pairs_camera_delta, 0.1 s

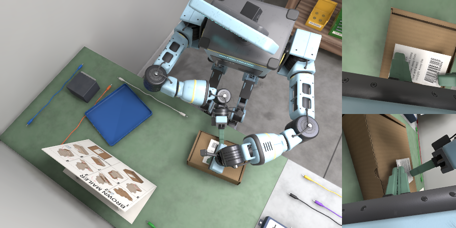R 228 129 1174, 1 100 2, -20 2 -98, 0. L 171 208 1148, -27 27 93, 40 -84 36, 0. Base. Camera 1232, -5 -41 -91

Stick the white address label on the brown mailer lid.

R: position x=+1 y=-1 z=+0 grip=+15 | L: position x=+0 y=+1 z=+4 rotation rx=+0.1 ry=-0.2 rz=+0.1 grip=+1 | base forward=+0 left=+0 turn_left=+0.0
